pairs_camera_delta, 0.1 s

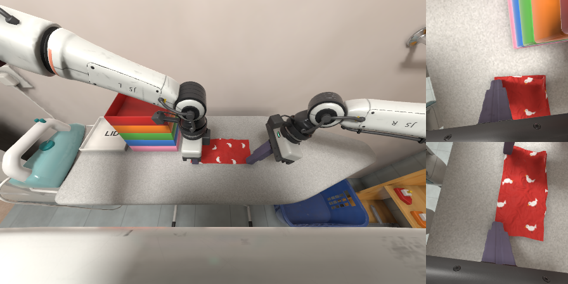R 132 64 498, -42 52 74, 0 -82 57, 0. L -62 65 502, -7 57 82, 0 -82 57, 0. Base. Head 0 55. Camera 1342, 0 -58 -82

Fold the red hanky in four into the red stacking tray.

R: position x=-1 y=+2 z=+2 rotation rx=-0.2 ry=+0.0 rz=+0.0 grip=+1 | L: position x=+0 y=+3 z=+4 | base forward=+0 left=+0 turn_left=+0.0 | head pan=-0.1 tilt=-0.1
